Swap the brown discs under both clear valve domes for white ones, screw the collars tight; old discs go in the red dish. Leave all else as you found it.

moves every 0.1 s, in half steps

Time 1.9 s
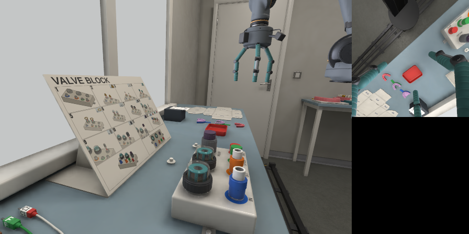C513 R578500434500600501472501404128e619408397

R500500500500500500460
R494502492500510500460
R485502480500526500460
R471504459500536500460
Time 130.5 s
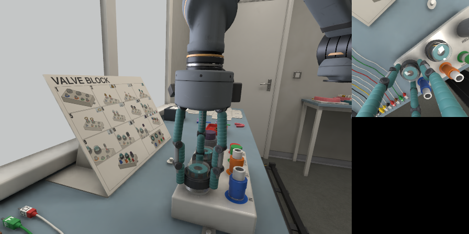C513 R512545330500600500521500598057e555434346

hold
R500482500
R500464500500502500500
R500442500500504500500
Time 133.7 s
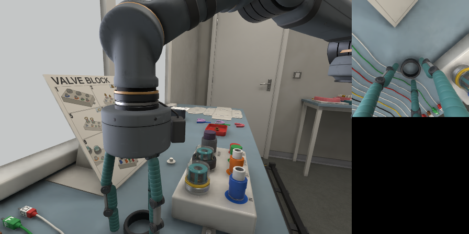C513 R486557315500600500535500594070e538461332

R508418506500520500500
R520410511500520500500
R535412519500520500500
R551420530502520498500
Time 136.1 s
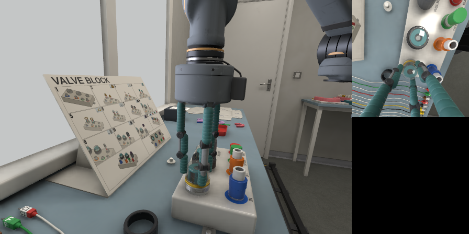C513 R512542330500600500579500561043e555433346

hold
hold
R500492500
R500476500
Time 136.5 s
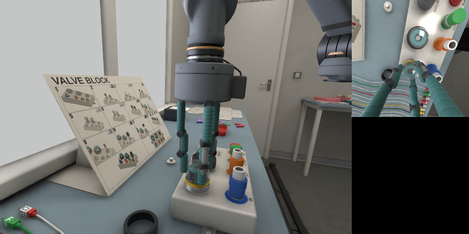C513 R512541330500600500579500561043e556432346

R500460500
R498446502
R488448514
R473466531
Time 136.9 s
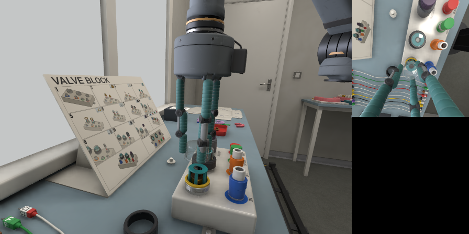C513 R511531332499600500579501561043e559428348

R459494549
R448520562
R444542566
R448556562
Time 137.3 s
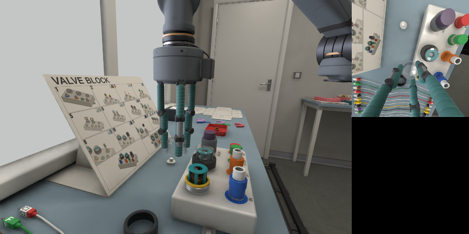C513 R500536345501600500579500561043e552434354

R456564555
R465568543
R475568529
R483564518
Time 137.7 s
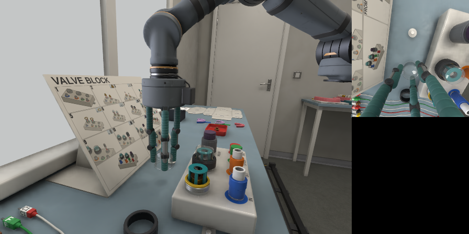C513 R493550353501600500579500561043e544446358

R492554508
R496544504
R500536502
R502526500
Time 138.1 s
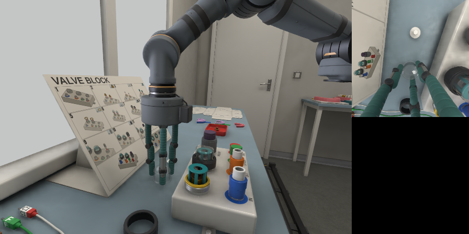C513 R492559354500600500579500561043e541452359

R500516500
hold
hold
R500506500500500500514
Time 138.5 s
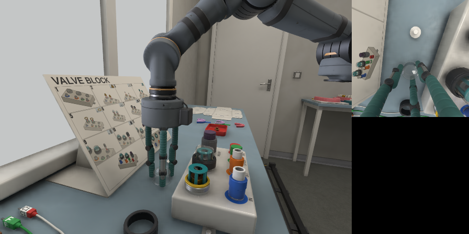C513 R492560354500600500579500561043e540453359

hold
hold
hold
R502496500
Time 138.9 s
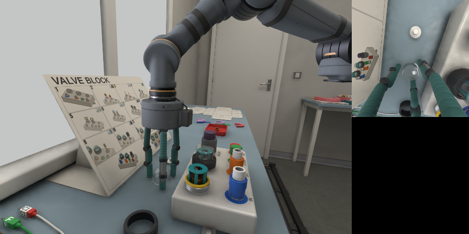C513 R492561354500600500579500561057e540453359

R500482500
R500464498500500500493
R502438496
R506418490
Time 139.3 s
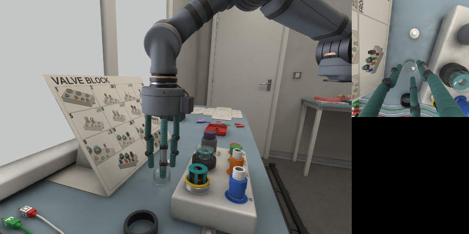C513 R493551354499600500579501561050e542448359

R519410475
R535414457
R548428439
R556446432
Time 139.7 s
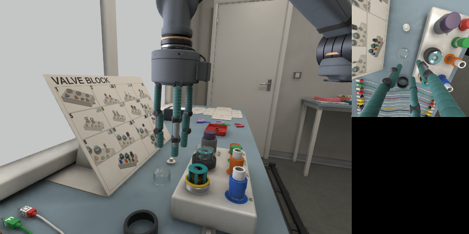C513 R501534344499600500579501561050e551435355

R558468430
R556488434
R544514449
R529534467
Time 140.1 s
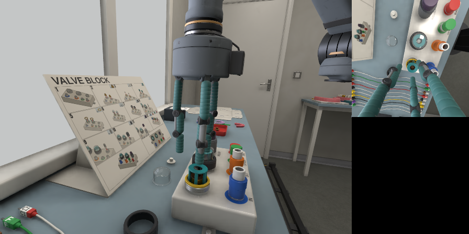C513 R511533331499600500579501561050e558428348

R514544484
R504544494500500498500
R500536500
R500524500
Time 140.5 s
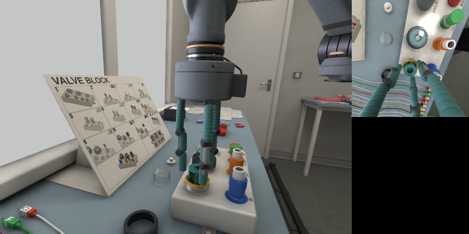C513 R512542330500600500579500561050e556432345

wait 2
R500500500
hold
R500500500500500500480
R500500500
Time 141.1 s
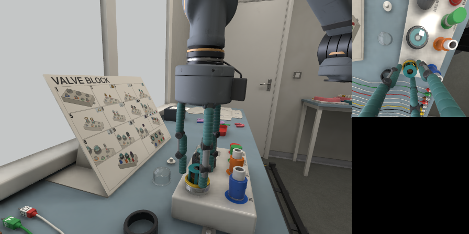C513 R512543330500600500579500561050e555432345

hold
hold
hold
hold
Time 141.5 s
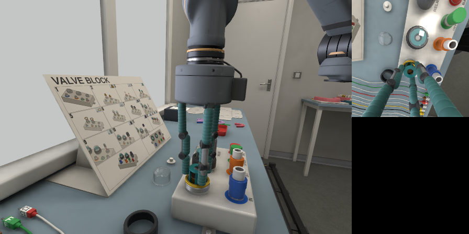C513 R512543330500600500579500561037e555432345

R500498500
R498484500
R498466500
R498446500
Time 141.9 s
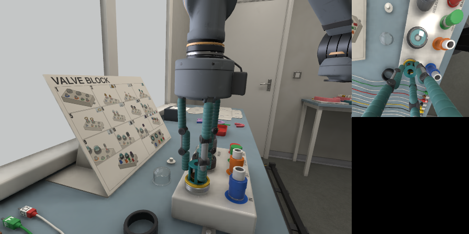C513 R512539330500600500579500561036e556431346

R496438502
R478456505
R454488509
R434524512
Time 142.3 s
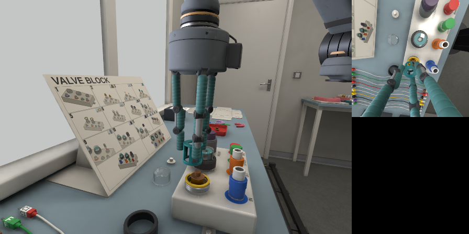C513 R508530331500600500579500561036e556429347

R422550514
R428564514
R438568512
R450564508
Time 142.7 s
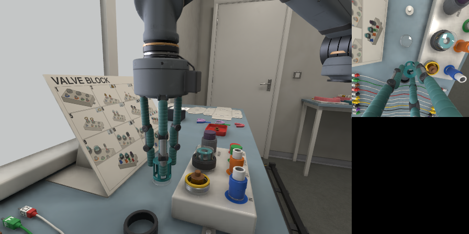C513 R493542334501600500579499561036e544444345

R462560507
R478554503
R488546504
R496534500
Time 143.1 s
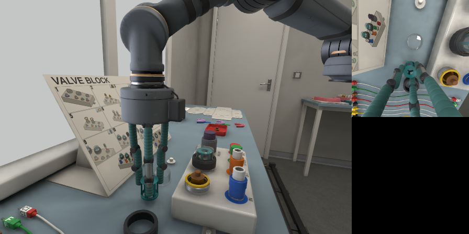C513 R487554335500600500579499561036e539455345

R498524500
R500512500
R500504500
hold
hold
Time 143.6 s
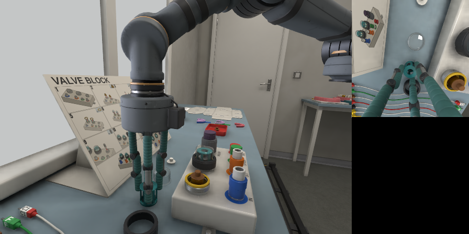C513 R487556335500600500579500561036e538456345

R500504500500500500514
hold
hold
hold
